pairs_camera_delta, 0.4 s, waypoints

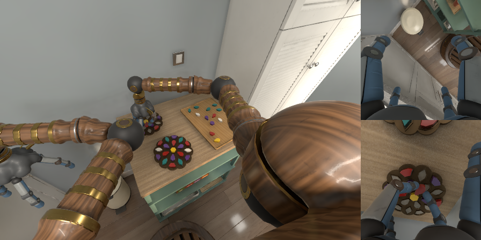R -217 23 888, 0 70 72, -100 -1 1, 22, tips 0 -20 179, 143 0 160, 0 21 179, -140 0 163. L -581 245 581, 0 69 72, 85 -38 37, 195, tips 0 110 179, 110 0 179, 0 -110 179, -110 0 179. Base. Head -32 46. Camera 709, 0 -69 -72

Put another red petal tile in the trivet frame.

R: position x=-19 y=+1 z=+5 rotation rx=+0.4 ry=+2.1 rz=+2.9 grip=-15 thumb thumb_x=+0 thumb_y=+2 thumb_z=-1 index index_x=+0 index_y=+0 index_z=+0 middle middle_x=+0 middle_y=-3 middle_z=-1 ring ring_x=+0 ring_y=+0 ring_z=+0 | L: position x=+1 y=+0 z=-1 | base forward=+0 left=+0 turn_left=+0.0
